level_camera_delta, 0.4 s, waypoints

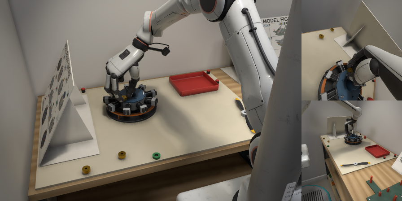R -113 528 914, -5 99 9, -88 0 -48, 14, tips 22 49 176, 34 83 178, 8 85 177, -14 57 90, -30 56 81. Base. Camera 628, -1 52 86, 100 2 0

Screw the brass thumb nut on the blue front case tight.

R500499500500535501486t503526491i497485495m500489495r500501494l500502495 B500500500
